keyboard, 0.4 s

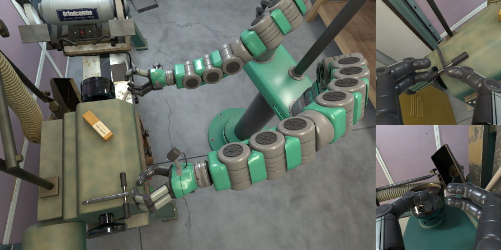R -150 739 505, -98 15 -12, 16 98 -8, 24, tips 0 -21 130, 12 20 131, -12 20 130. L -64 570 96, -94 31 -17, 5 61 79, 22, tips 0 20 129, 12 -19 131, -12 -19 131. Camera 897, 9 90 42, 99 -10 0

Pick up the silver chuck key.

R> d7 f13 w21 k1 e3 l15 x1 L> d15 f7 s11 k14 e5 l4
